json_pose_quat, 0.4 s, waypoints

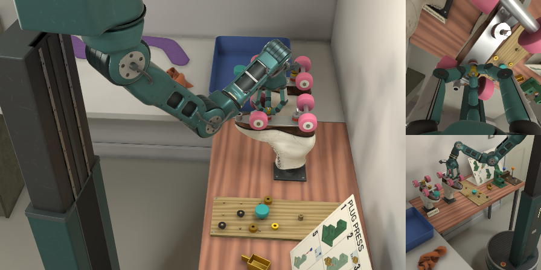R 360 427 271, 0 -1 -100, 21 -98 0, 14, tips 0 -15 152, 13 8 152, -14 8 152. Base. Camera 466 -884 1261, -18 75 -64, 98 22 -2
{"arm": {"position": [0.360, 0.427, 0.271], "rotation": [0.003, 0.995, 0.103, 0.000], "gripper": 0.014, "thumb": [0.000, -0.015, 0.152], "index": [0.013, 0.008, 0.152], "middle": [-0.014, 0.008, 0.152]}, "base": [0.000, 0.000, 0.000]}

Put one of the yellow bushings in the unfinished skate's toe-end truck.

{"arm": {"rotation": [0.001, 0.994, 0.107, 0.001], "gripper": 0.016, "thumb": [0.000, -0.017, 0.152], "index": [0.015, 0.008, 0.152], "middle": [-0.015, 0.008, 0.152]}, "base": [0.000, 0.000, 0.001]}
